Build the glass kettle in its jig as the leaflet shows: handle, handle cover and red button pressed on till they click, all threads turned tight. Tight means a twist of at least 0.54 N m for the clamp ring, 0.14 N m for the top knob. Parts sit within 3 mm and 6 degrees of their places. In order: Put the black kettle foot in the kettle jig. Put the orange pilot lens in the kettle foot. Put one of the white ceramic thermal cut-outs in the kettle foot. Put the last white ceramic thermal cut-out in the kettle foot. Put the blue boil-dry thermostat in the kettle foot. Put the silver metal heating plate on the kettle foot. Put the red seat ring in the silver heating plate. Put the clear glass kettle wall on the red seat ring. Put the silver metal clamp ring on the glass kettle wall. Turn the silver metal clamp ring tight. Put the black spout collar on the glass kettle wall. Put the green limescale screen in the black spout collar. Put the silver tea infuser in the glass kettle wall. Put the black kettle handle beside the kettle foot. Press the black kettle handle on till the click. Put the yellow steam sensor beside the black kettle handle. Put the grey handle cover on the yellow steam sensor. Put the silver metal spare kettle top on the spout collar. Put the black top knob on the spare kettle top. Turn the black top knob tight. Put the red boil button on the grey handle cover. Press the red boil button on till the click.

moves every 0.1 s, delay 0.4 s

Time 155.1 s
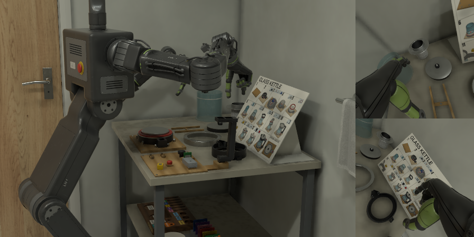C514 R555594723500600500572500570047t516505624i515590625m506543574r490541566l478539559e520561633 L517617840509598484417499444096t515533609i521372610m504372610r487372607l470377586e429610824

L524499545506495503500
L522499541505496502500
L519500535505497501500
L514499526504497501500
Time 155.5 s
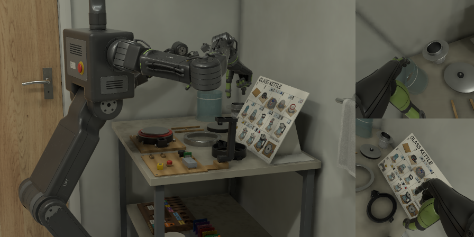C514 R555594723500600500572500570047t516505624i515590625m506543574r490541566l478539559e520561633 L528615859505599491420498440096t515534609i521372610m504372610r487372607l470377586e439599829

L508499517503498501500
L503499509
hold
hold
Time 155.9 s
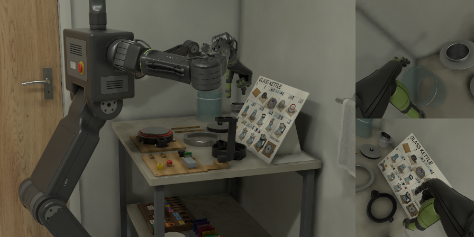C514 R555594723500600500572500570047t516505624i515590625m506543574r490541566l478539559e520561633 L538615877501600497424499435096t515534609i521372610m504372610r487372607l470377586e452582829

hold
hold
hold
hold
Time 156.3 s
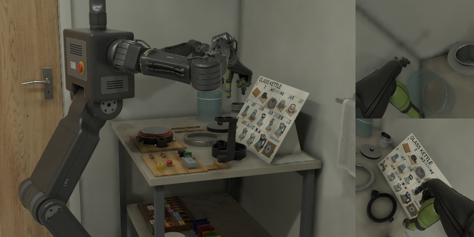C514 R555594723500600500572500570047t516505624i515590625m506543574r490541566l478539559e520561633 L540615882499600500425499434096t515534609i521372610m504372610r487372607l470377586e456574828

L497499499
hold
hold
hold
L499506497
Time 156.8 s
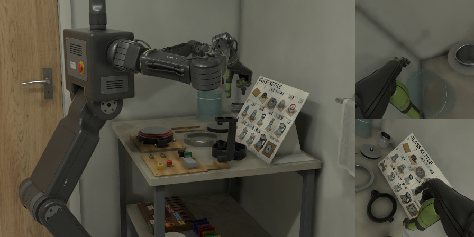C514 R555594723500600500572500570047t516505624i515590625m506543574r490541566l478539559e520561633 L540615882500600500425500434096t515534609i521372610m504372610r487372607l470377586e456574828

L499513495
L499518496
L498518499
L498516500
